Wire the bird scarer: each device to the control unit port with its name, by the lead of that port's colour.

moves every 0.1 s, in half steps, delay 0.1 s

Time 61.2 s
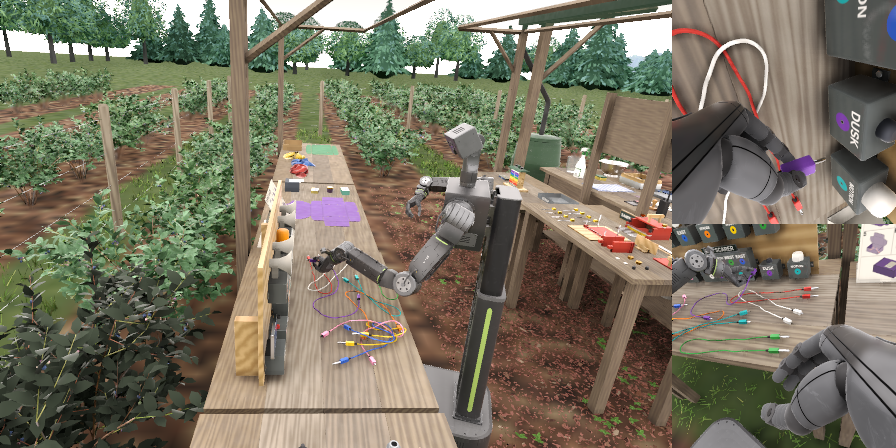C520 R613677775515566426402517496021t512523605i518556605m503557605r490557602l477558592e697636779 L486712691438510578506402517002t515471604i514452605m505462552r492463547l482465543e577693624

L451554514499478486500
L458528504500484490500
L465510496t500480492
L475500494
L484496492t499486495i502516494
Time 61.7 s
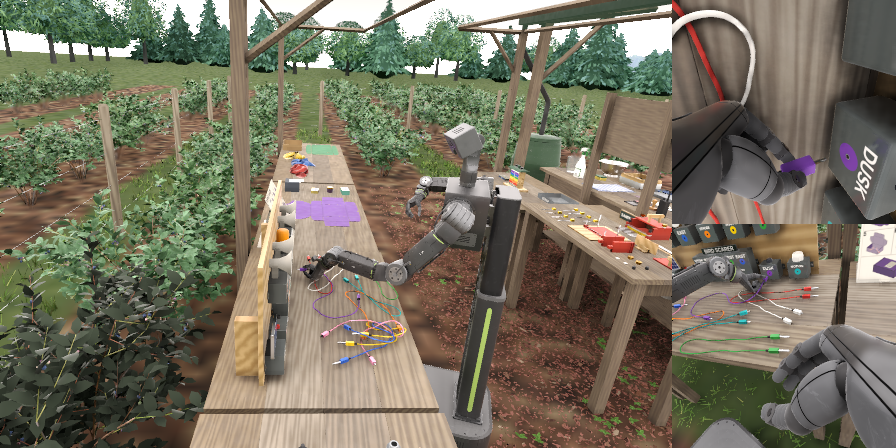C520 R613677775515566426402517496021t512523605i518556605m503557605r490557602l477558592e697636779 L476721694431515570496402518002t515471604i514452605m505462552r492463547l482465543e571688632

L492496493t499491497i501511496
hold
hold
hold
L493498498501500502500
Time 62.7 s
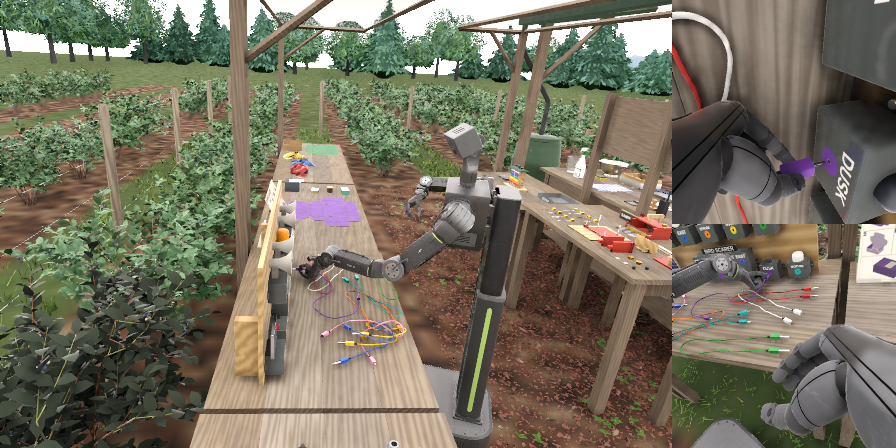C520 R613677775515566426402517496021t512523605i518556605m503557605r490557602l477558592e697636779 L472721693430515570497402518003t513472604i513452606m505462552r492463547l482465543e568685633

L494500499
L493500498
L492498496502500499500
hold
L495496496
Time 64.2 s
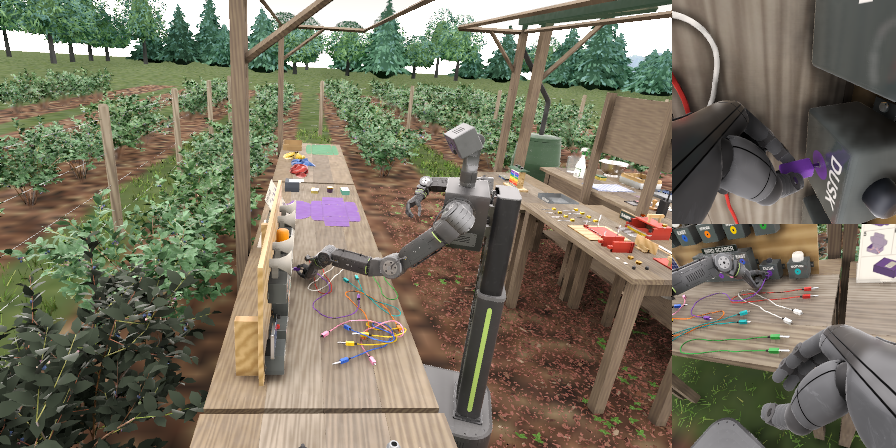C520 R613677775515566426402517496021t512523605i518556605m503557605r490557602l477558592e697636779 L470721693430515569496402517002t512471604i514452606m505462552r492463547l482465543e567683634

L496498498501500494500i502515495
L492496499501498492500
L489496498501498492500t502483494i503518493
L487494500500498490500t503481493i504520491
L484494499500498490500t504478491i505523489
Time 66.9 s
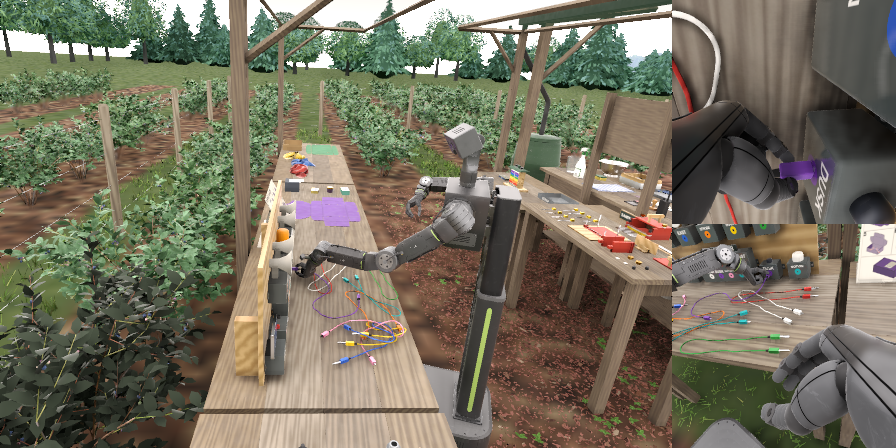C520 R613677775515566426402517496021t512523605i518556605m503557605r490557602l477558592e697636779 L468721693431524568482403516006t506473603i513447606m505462552r492464547l482465543e562678637

Lt505505501i500496499m500501504r500502505l500502504
Lt505502501i500499500m500501507r500501503l501503504
L502498496r500501506l501502504
L505494484501502502500l501500503
L512490469500502503500m500499503r500501504
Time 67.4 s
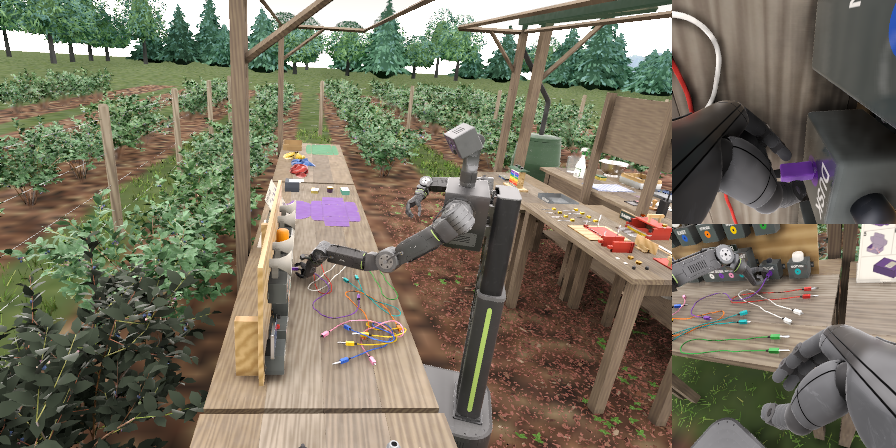C520 R613677775515566426402517496021t512523605i518556605m503557605r490557602l477558592e697636779 L468720692431524568482403516012t512478604i513443605m505464560r492466553l482467549e562678636

L528484457498508504500t501500500m500500502r500500502l500500501
L548482451496512508500m500500502l500500501
L576480451494520512500
L600478453489528518500
L618470454484536525500e583562400
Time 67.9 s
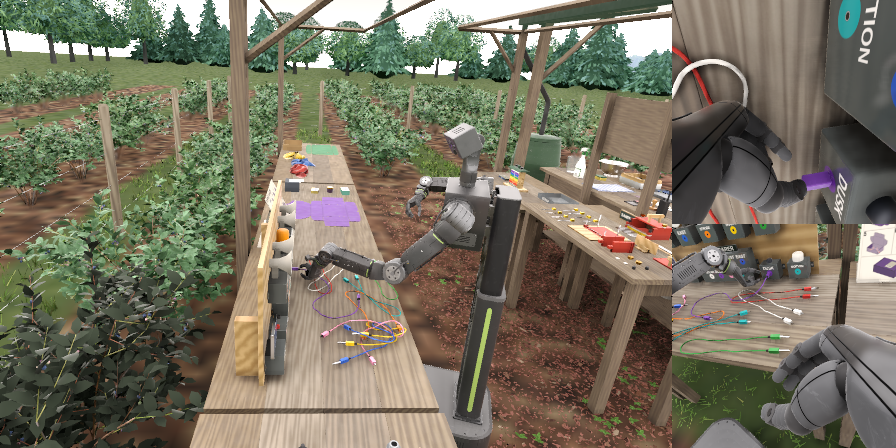C520 R613677775515565426402517496021t512523605i518556605m503557605r490557602l477558592e697636779 L478717684436523573489403521012t512478604i513444605m505464562r492466555l482467550e572689625

L630464453480544533500e584550389
L626462451472548539500e577534382
L614466449468550544500e568518381
L595476446463550548500
L579486446462550549500
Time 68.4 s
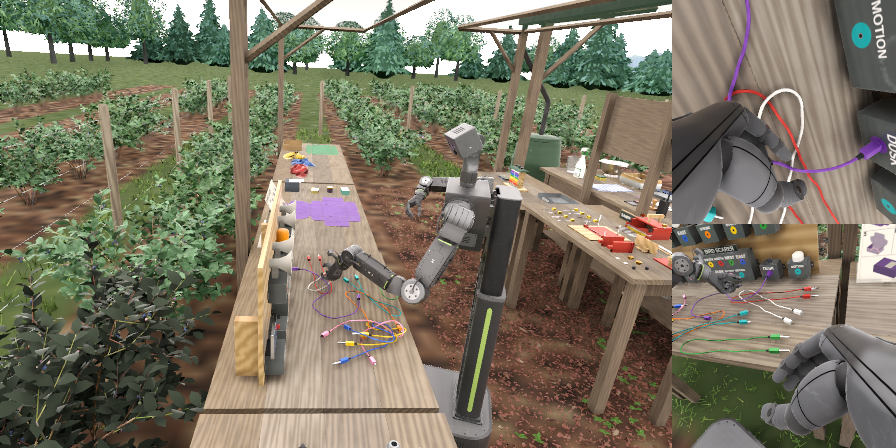C520 R613677775515565426402517496021t512523605i518556605m503557605r490557602l477558592e697636779 L502711674454524585522410538012t512478604i513444605m505464562r492466555l482467550e586696603

L566496445462550549500
L561504444462550549500
L558510444463550548500
L557514442460550547500
L555516444462550546500e526444398
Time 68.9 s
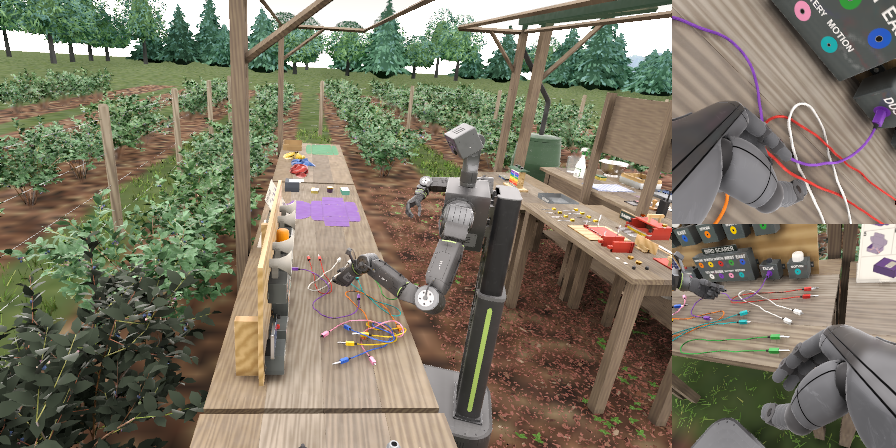C520 R613677775515565426402517496021t512523605i518556605m503557605r490557602l477558592e697636779 L514712664473536589562436544012t512478604i513444605m505464562r492466555l482467550e594691583

L554518442461550544500
L554520442462552543500
L554520442462554543500
L551518442461554542500
L550518443463554540500
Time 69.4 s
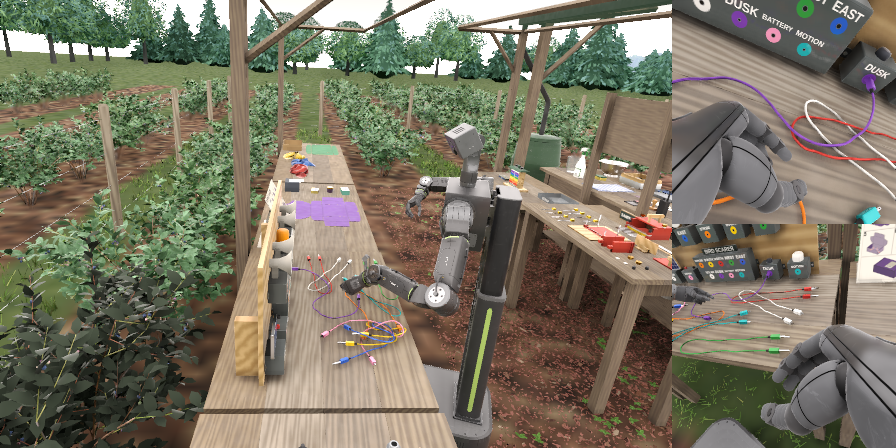C520 R613677775515566426402517496021t512523605i518556605m503557605r490557602l477558592e697636779 L525717652491554583591470530012t512478604i513444605m505464562r492466555l482467550e598678565

L546516445465552536500
L544514449467548532500
L538512457472542529500
L532512463477536522500
L524508472482528516500
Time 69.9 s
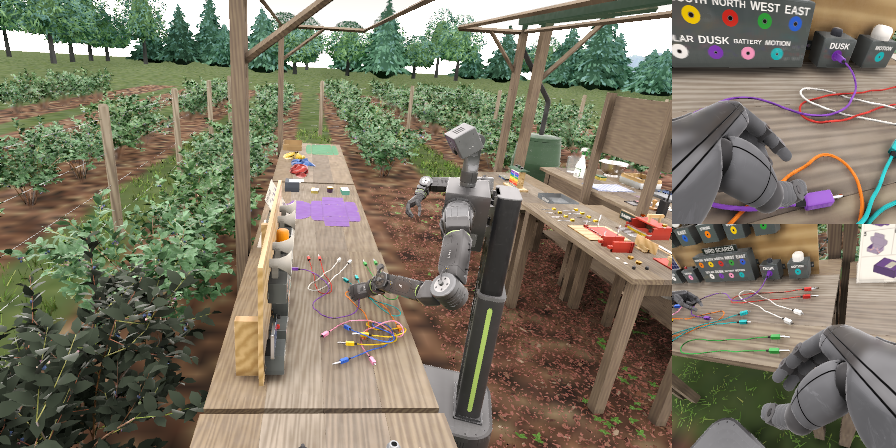C520 R613677775515566426402517496021t512523605i518556605m503557605r490557602l477558592e697636779 L534720642501570571600495503012t512478604i513444605m505464562r492466555l482467550e598664555

L516504481488520511500
L509502488
hold
hold
hold
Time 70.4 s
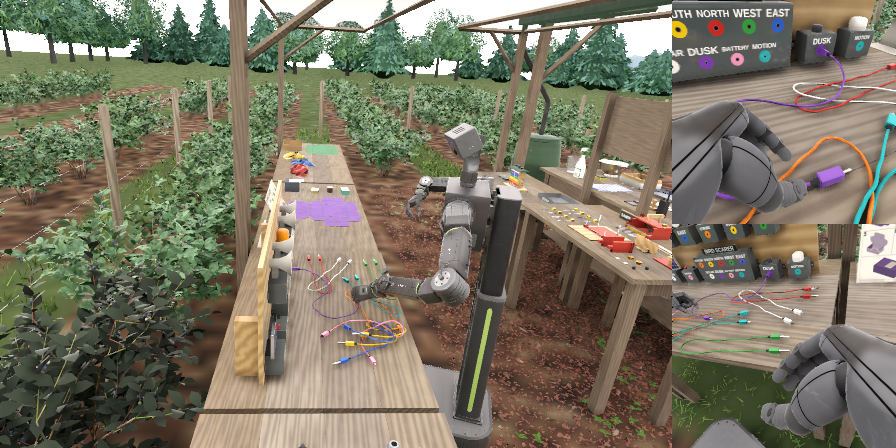C520 R613677775515566426402517496021t512523605i518556605m503557605r490557602l477558592e697636779 L536721640504574567600500495012t512478604i513444605m505464562r492466555l482467550e598660553

hold
hold
hold
L500500500
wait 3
L500498517500498500500
L502502533
L503514550500496500500
L502528556500494500500
L503538548
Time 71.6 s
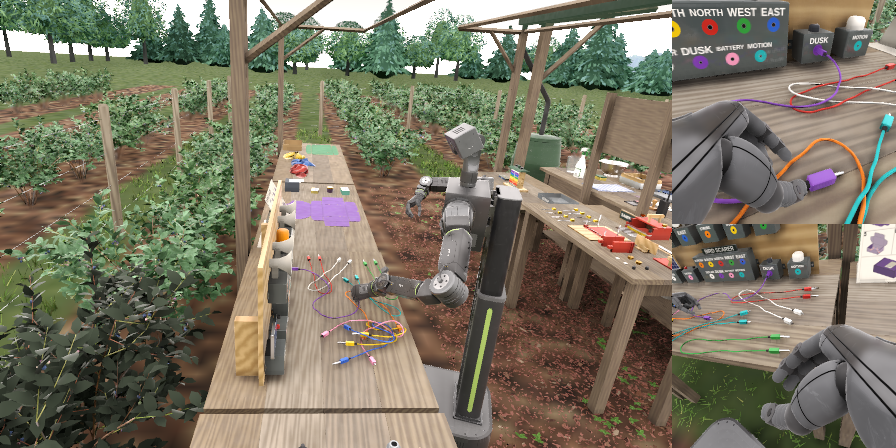C520 R613677775515566426402517496021t512523605i518556605m503557605r490557602l477558592e697636779 L536722645503574567600500496012t512478604i513444605m505464562r492466555l482467550e598667557

L502540533
L502534519
L500524507
L501514502
hold
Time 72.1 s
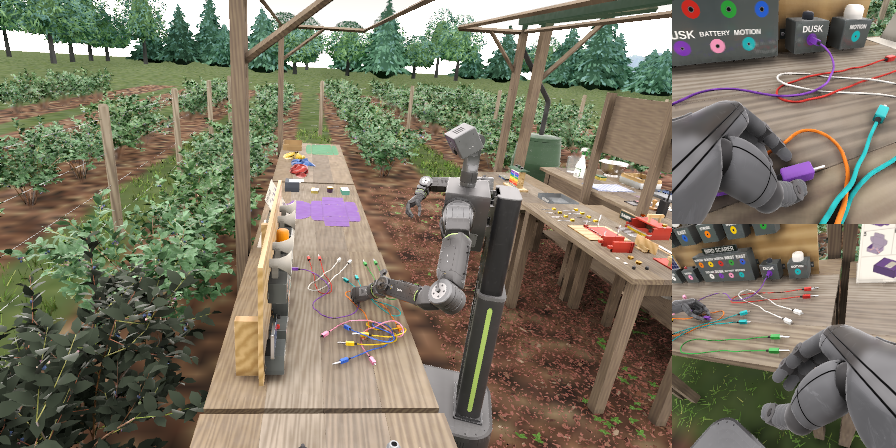C520 R613677775515566426402517496021t512523605i518556605m503557605r490557602l477558592e697636779 L536729651502574567600500498012t512478604i513444605m505464562r492466555l482467550e599675562

hold
Lt500499501i500503500
Lt500496501i500505500
hold
Lt499495500i500506500
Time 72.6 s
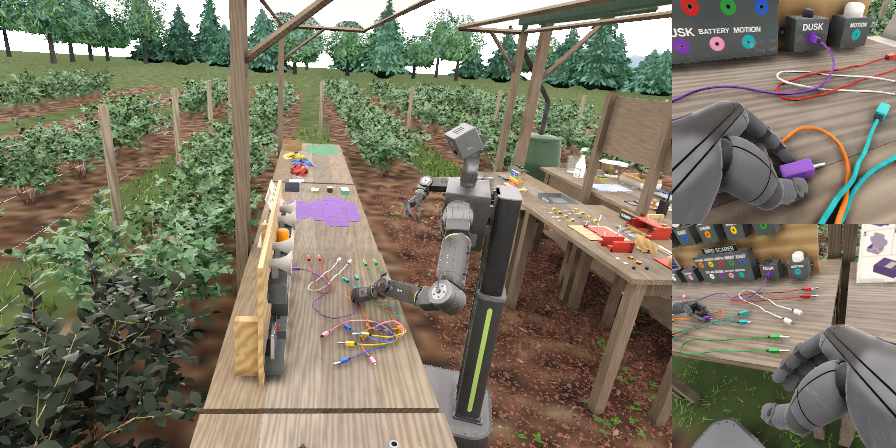C520 R613677775515566426402517496021t512523605i518556605m503557605r490557602l477558592e697636779 L536729651502574567600500498008t514476605i513447606m505464562r492466555l482467550e599675562

Lt499493499i501506500
Lt499493499i501506500
Lt499498499
Lt499491497i501509496l500500499
Lt501483494i503516493m500500498r500500497l500500498
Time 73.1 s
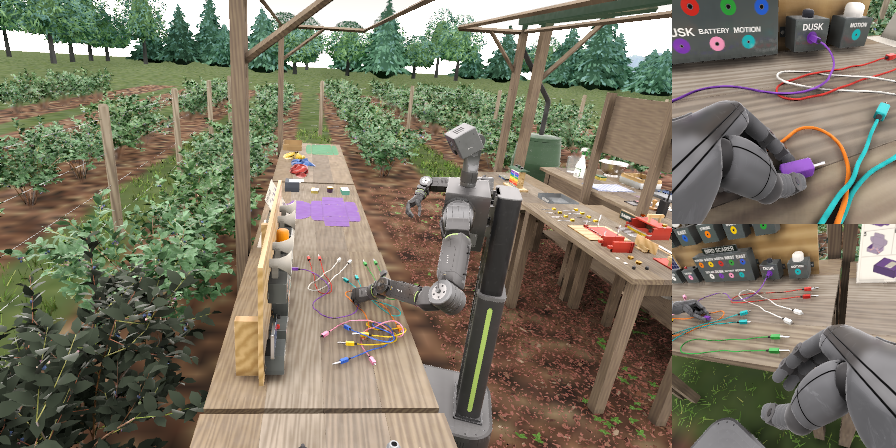C520 R613677775515566426402517496021t512523605i518556605m503557605r490557602l477558592e697636779 L536729651502574567600500498003t514473605i513451606m505464562r492466555l482467550e599675562

Lt502477491i504521490m500500497
Li504519491l501500498
Lt501481493i502517493m500500497r500500498l501499498
Lt500488496i502511496m500500497r500500498
Lt500490497i502509497r500500498l500500498
Lm500500497r500500498l500500498
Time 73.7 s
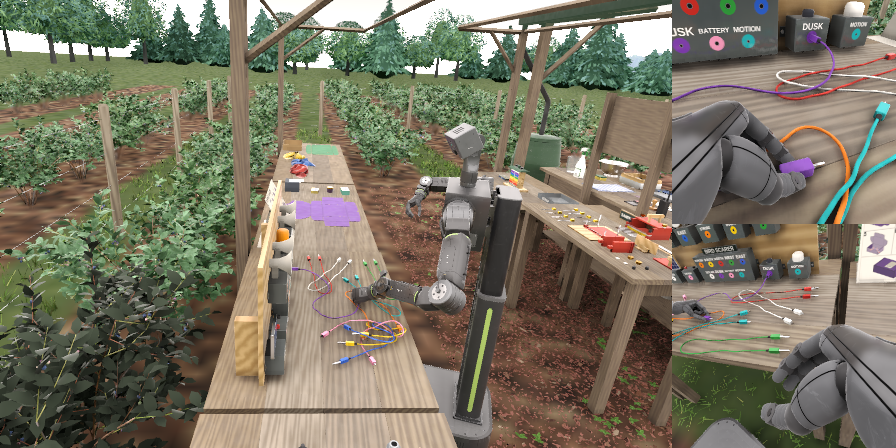C520 R613677775515566426402517496021t512523605i518556605m503557605r490557602l477558592e697636779 L536729651502574567600500498002t514472605i513452605m505463557r492466551l483466547e599675562

Lr500500498
Lm500500498r500500498l500500498
L500498500e494496499
L502486499m500499498r500499498l500499498e492490493
L502468499502498499500e492482489
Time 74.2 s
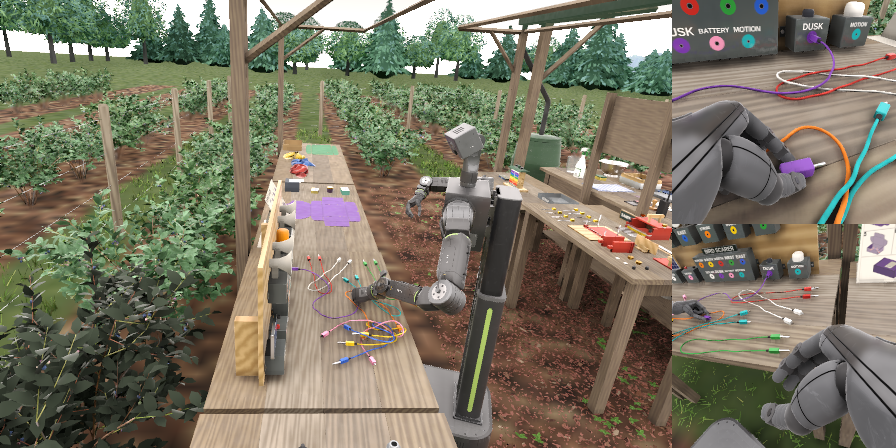C520 R613677775515566426402517496021t512523605i518556605m503557605r490557602l477558592e697636779 L536729651502574567600500498002t514472605i514451606m506463555r492466549l482466544e599674562

L498448497506492495500e491476484
L490434493512484489500e491472482
L479432488517474480500r499499499
L470438483522466473500
L462448479528460467500t502487496i501512496
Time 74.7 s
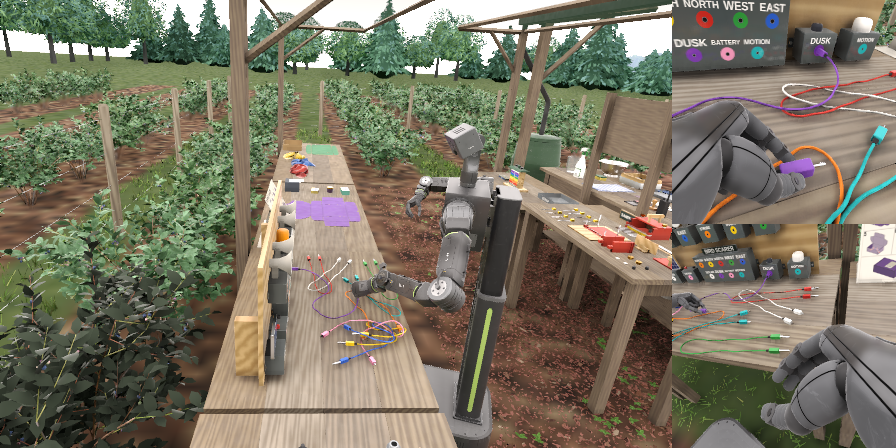C520 R613677775515566426402517496021t512523605i518556605m503557605r490557602l477558592e697636779 L534719650500570572599493507003t513472605i514451606m506462553r492465547l482465543e597670559

L456458475531454464500t502485495i501514495r500499500
L454466472532452463500t502483494i502516493
L453472470534452462500t502482493i503518492
L452478469534452462500t503480492i504520491
L450482467534450462500t503479492
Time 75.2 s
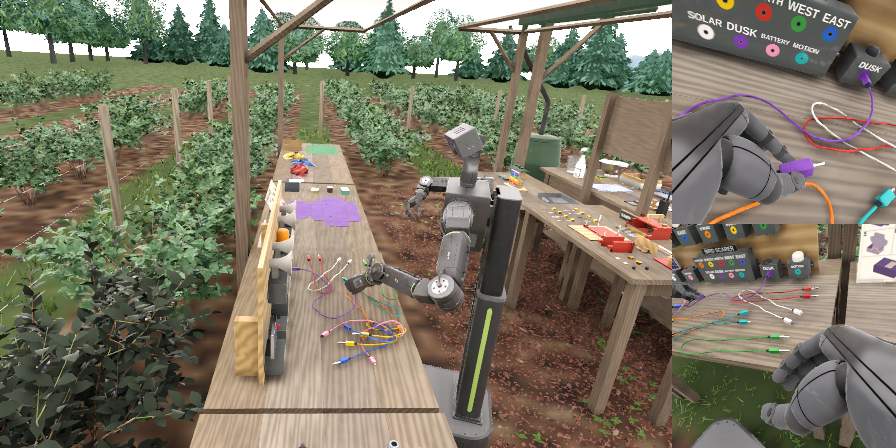C520 R613677775515566426402517496021t512523605i518556605m503557605r490557602l477558592e697636779 L525711645492554584588465532002t513471604i518452606m506462553r492464547l482465543e596669559

L450486467534450462500i498521490
L451486464535450464500t505479492i502520491e496510511
L448490464537450462500
L447494462537450462500
L447500462537452462500
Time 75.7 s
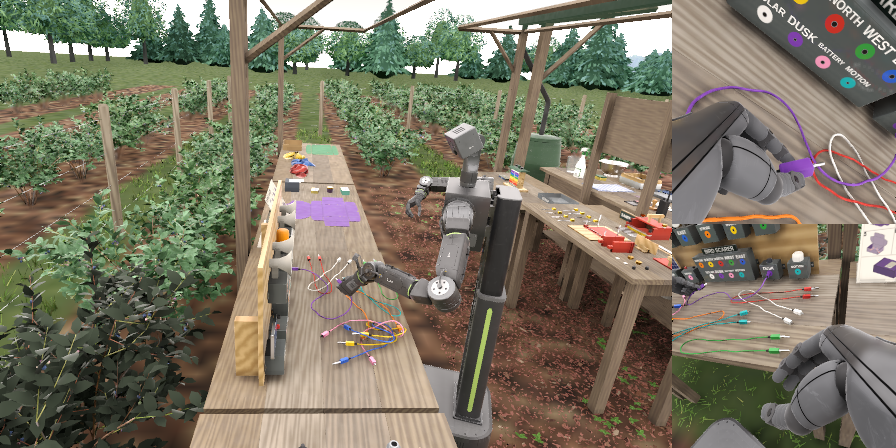C520 R613677775515566426402517496021t512523605i518556605m503557605r490557602l477558592e697636779 L513707638472536589558432546002t515471605i513452605m506462553r492464547l482465543e595672561

L444506462538452464500
L440514463538452464500
L437526462538452464500
L428538461539452466500
L422550463538452467500
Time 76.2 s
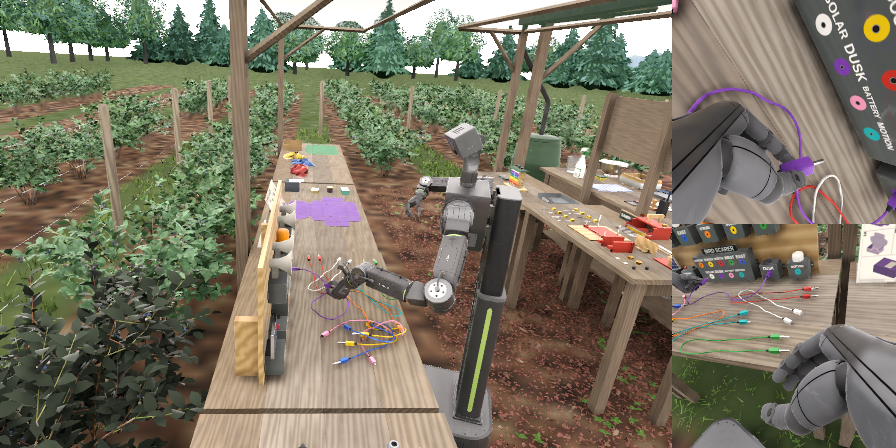C520 R613677775515566426402517496021t512523605i518556605m503557605r490557602l477558592e697636779 L501710632453524585527412540001t515471605i513452606m506462553r492464547l482465543e593677567

L422554466536454471500
L424554472532458473500
L429544478526464478500
L434534482520472483500
L444520489513482490500
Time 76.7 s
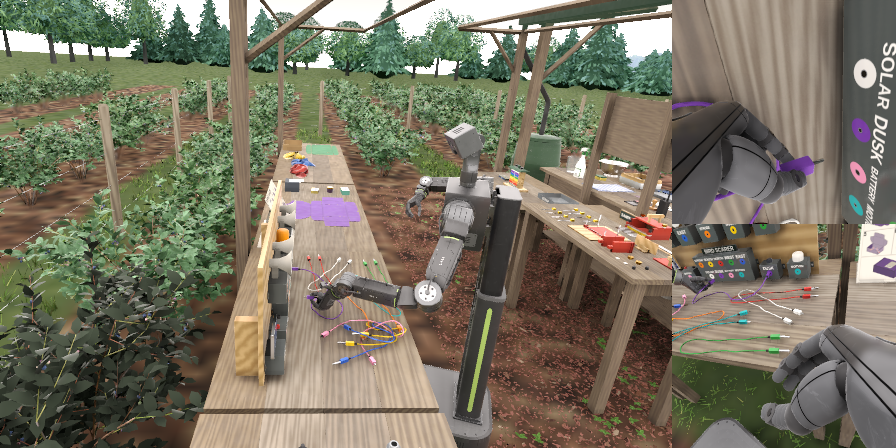C520 R613677775515566426402517496021t512523605i518556605m503557605r490557602l477558592e697636779 L485719625434516573500402522001t515471605i513452606m506462553r492464547l482465543e585683578

L458508494508490494500t501480492
L473500498
L484498499t500486495i503515494
L492496499500498500500t499491497i502510496m500500499
hold
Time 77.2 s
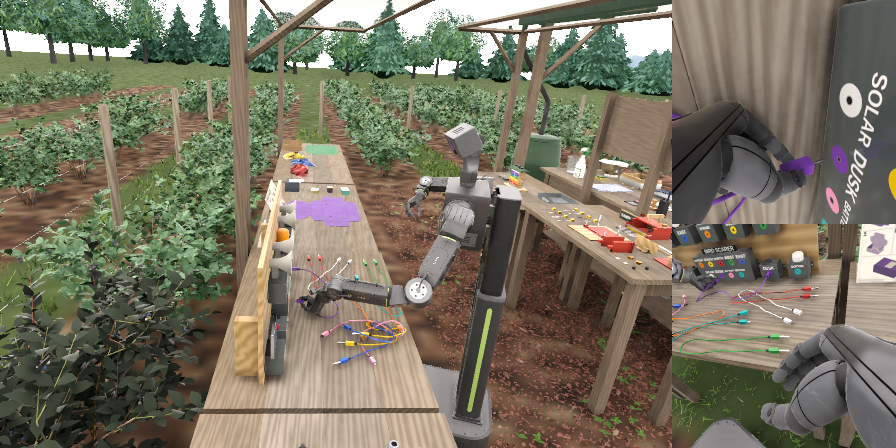C520 R613677775515566426402517496021t512523605i518556605m503557605r490557602l477558592e697636779 L478721625430515570496402517002t515471605i514451606m506462553r492464547l482465543e580683582

hold
hold
L495500496499502508500
L489500496499502516500
L488500497
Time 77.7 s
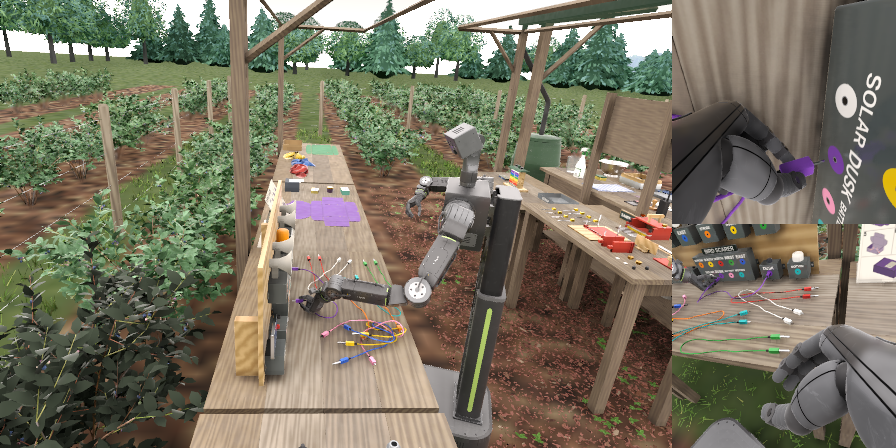C520 R613677775515566426402517496021t512523605i518556605m503557605r490557602l477558592e697636779 L477721624430514570497402518002t514472605i514451605m506463552r492464547l482465543e580683583

L490502500
L491502502
L494502502
L493500500
L493498498
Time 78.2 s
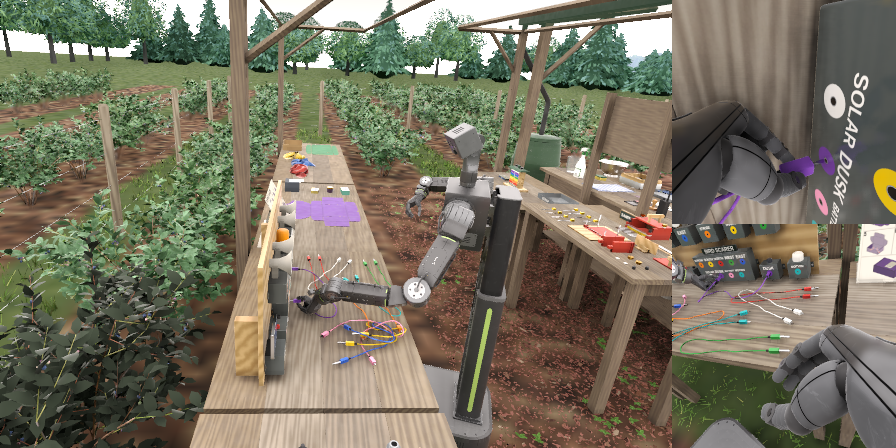C520 R613677775515566426402517496021t512523605i518556605m503557605r490557602l477558592e697636779 L475721625430511570502402518002t514472605i514451605m506463552r492464547l482465543e579684584

L493498498
L493498498500500497500
hold
hold
L499498498t501489497
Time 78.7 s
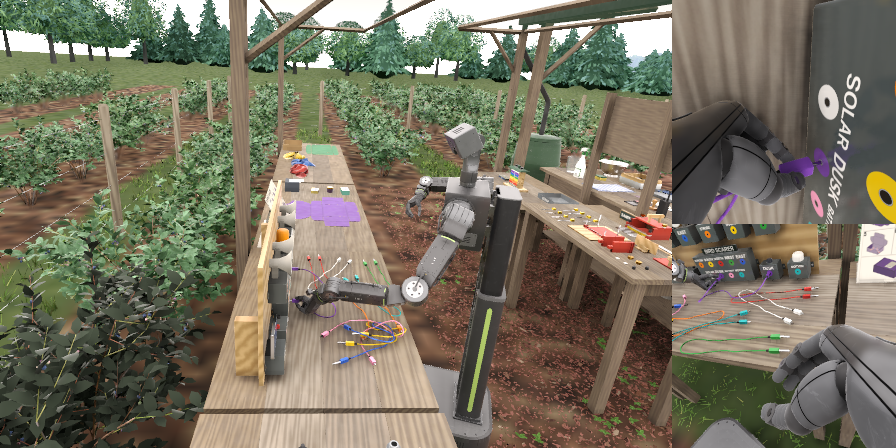C520 R613677775515566426402517496021t512523605i518556605m503557605r490557602l477558592e697636779 L473721624430512570501402518002t514472604i514451605m506463552r492464547l482465543e578683585

Lt502487496i502513495
Lt502485495i502515494
Lt502483494i503517493
Lt503478491i504521490m500500501
L496498498500500497500t503473488i505526487
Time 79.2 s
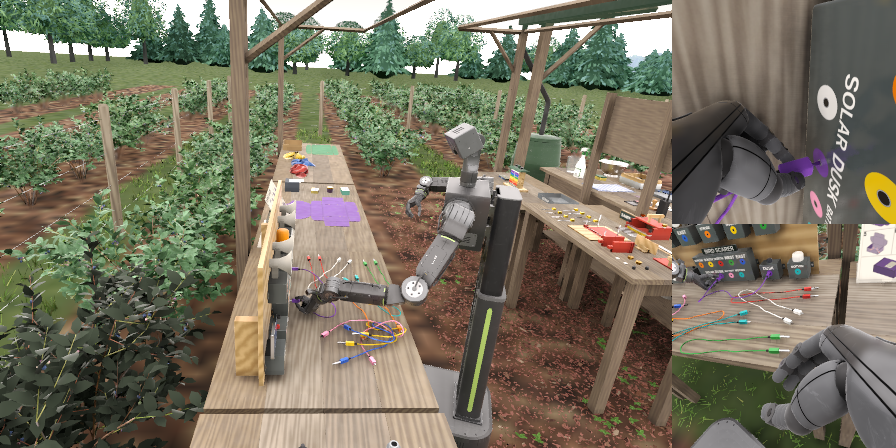C520 R613677775515566426402517496021t512523605i518556605m503557605r490557602l477558592e697636779 L473721624430512570501402518002t514471604i516451605m506463552r492464547l482465543e578683585

L492496499500498493500i503527485
L489496498500498490500t504474488
L487496500500498490500i505527486
L486496501502498489500
L486496501502498489500
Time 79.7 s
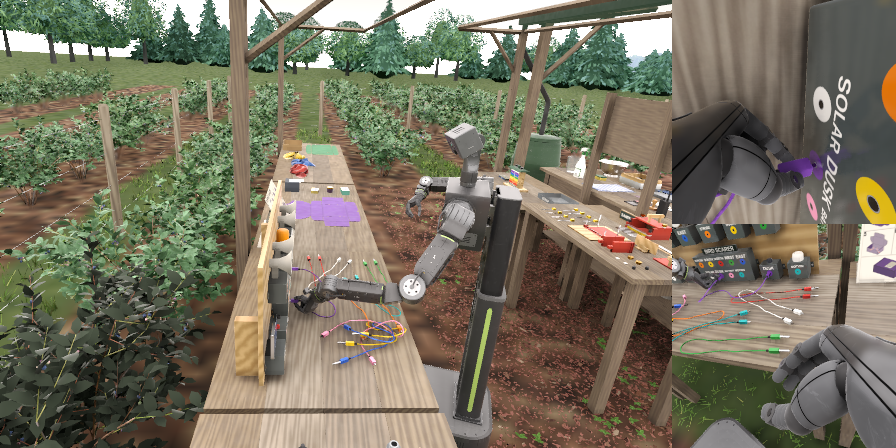C520 R613677775515566426402517496021t512523605i518556605m503557605r490557602l477558592e697636779 L472721624430516570495402517001t512471604i514451605m506463553r492464547l482465543e575682586

L483494500500498487500
L482496499502498489500
L482498499500498490500
L483502498
L484500499t508475488
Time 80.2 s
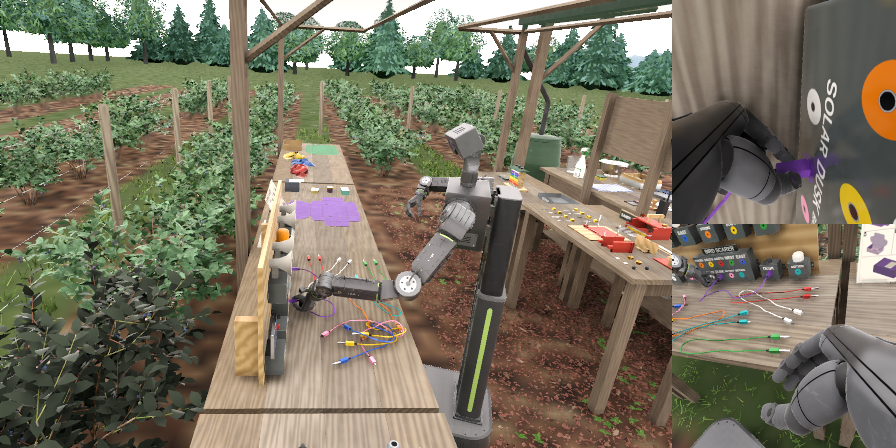C520 R613677775515566426402517496021t512523605i518556605m503557605r490557602l477558592e697636779 L470720624431521569488402517001t511470604i513451605m506463553r492464547l482465543e571680588

hold
hold
L486502501t505475488
hold
hold
hold
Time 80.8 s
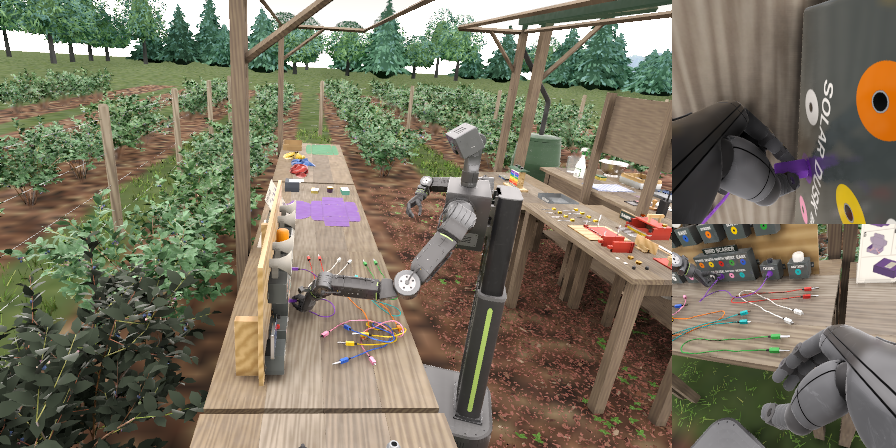C520 R614677775514566426402517496021t512523605i518556605m503557605r490557602l477558592e697636779 L470720624431521569487402517000t509469603i513451605m506463553r492464547l482465543e570680589

hold
L500502500
L510500500t506481492i504522490
L510500500t502493498i501508498
Lt499500500i500499500
L507500500t498501500
